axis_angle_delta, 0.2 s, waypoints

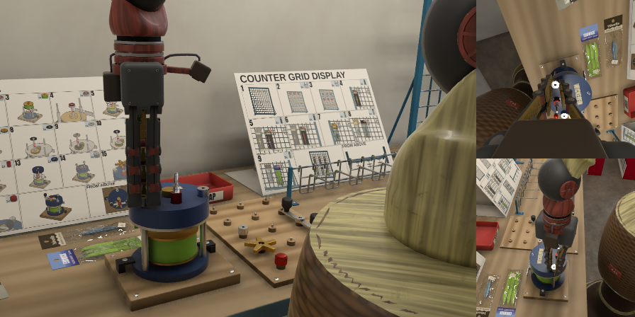R 442 -67 154, 0 1 -100, 62 -79 0, 15. Camera 84 472 385, 36 -89 -28, -93 -38 2

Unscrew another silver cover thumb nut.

position: -0.1 0.0 -0.1; rotation: -0.02 0.00 1.00 29.5; gripper: 0.9
